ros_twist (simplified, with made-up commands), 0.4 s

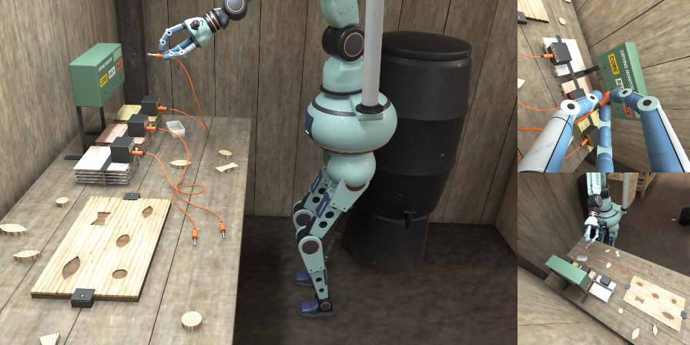R 566 217 1156, 82 23 -53, 50 -75 44, 15, tips 0 -12 151, 16 9 147, -13 10 149. Base. Camera 326 1684 1529, -3 -88 -47, -100 2 3

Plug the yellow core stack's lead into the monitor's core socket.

twist: {linear: {x: 0.128, y: 0.067, z: -0.118}, angular: {x: 0.00, y: 0.19, z: -0.30}}
gripper: {position: 0.000}
thumb: {thumb_x: 0.000, thumb_y: 0.000, thumb_z: 0.000}
index: {index_x: 0.000, index_y: 0.000, index_z: 0.000}
middle: {middle_x: 0.000, middle_y: 0.000, middle_z: 0.000}
cmd_vel: {linear: {x: 0.000, y: 0.000}, angular: {z: 0.000}}
